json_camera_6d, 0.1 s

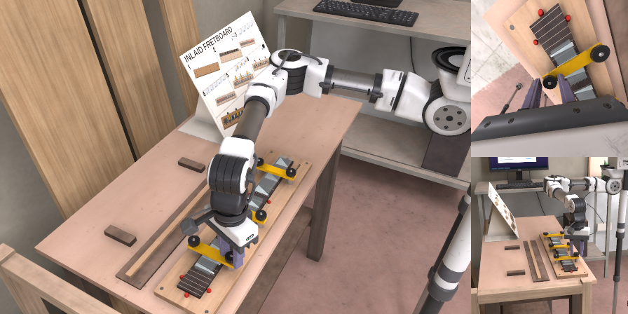R -9 206 858, 1 79 62, -65 -46 60, 32. Base. Camera 753, -2 -79 -62
{"arm": {"position": [-0.009, 0.206, 0.858], "rotation": [-0.756, 0.411, -0.510, -0.655, -0.459, 0.600], "gripper": 0.032}, "base": [0.000, 0.000, 0.000]}

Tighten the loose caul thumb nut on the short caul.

{"arm": {"position": [-0.009, 0.206, 0.858], "rotation": [-0.327, 0.585, -0.743, -0.945, -0.190, 0.267], "gripper": 0.032}, "base": [0.000, 0.000, 0.000]}
